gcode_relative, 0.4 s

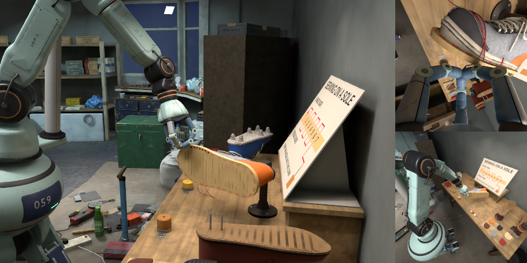R 427 209 202, 37 -15 -92, 84 -36 40, 0, tips 0 -7 133, 5 6 133, -8 5 134. Base. Camera 875 -725 505, -38 89 -23, 92 39 0

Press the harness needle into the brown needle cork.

G91 G1 X-3.2 Y-33.5 Z2.1 A3.3 B11.1 C1.2 S0.0
